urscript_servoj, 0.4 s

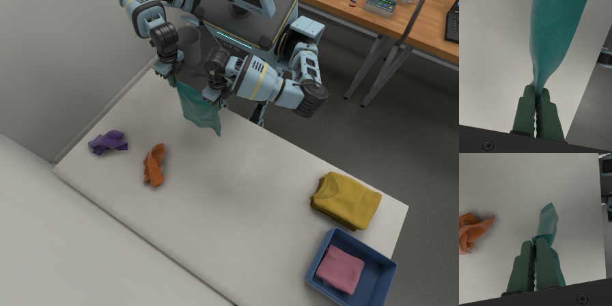R joints 154 27 -103 102 -64 86 -18, 468 -93 1077, 9 0 -100, -100 1 -9, 5. L joints 136 31 -81 104 105 -102 -14, 466 114 1077, 8 1 -100, -100 0 -8, 5. Torso joints 380. Base. Camera 919 453 1898, -35 -22 -91, -54 84 1
servoj([2.6875, 0.4656, -1.8019, 1.7868, -1.1111, 1.4944, -0.3163]) # right
rq_move(243) # right
servoj([2.3785, 0.5356, -1.4135, 1.8198, 1.8275, -1.7862, -0.2479]) # left
rq_move(244) # left
set_torso([0.380])
set_base([0.000, 0.000, 0.0000])

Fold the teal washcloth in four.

servoj([2.6885, 0.4648, -1.8019, 1.7874, -1.1108, 1.4941, -0.3120]) # right
rq_move(255) # right
servoj([2.3787, 0.5373, -1.4128, 1.8224, 1.8271, -1.7857, -0.2487]) # left
rq_move(255) # left
set_base([0.009, 0.068, -0.0031])
